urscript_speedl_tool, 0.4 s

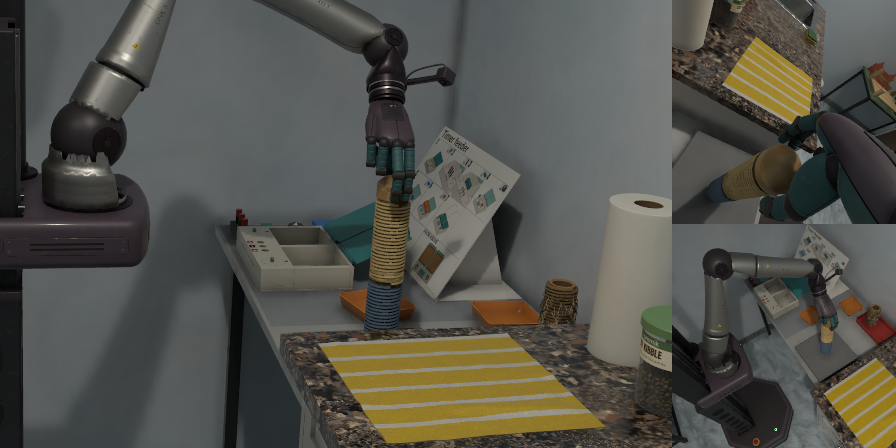R 130 465 1716, -1 100 0, 14 0 -99, 67, tips 15 6 125, 24 88 126, 6 88 126, -10 40 66, -22 39 59. Base. Camera 788, 2 30 95, 100 -8 0

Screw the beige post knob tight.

speedl(in_tool([0.001, -0.001, -0.001, 0.01, 0.00, -1.86]), a=5)
rq_move(78)
set_thumb([0.000, 0.000, 0.000])
set_index([0.000, 0.000, 0.000])
set_middle([0.000, 0.000, 0.000])
set_ring([0.000, 0.000, 0.000])
set_little([0.000, 0.000, 0.000])
set_base([0.000, 0.000, 0.000])
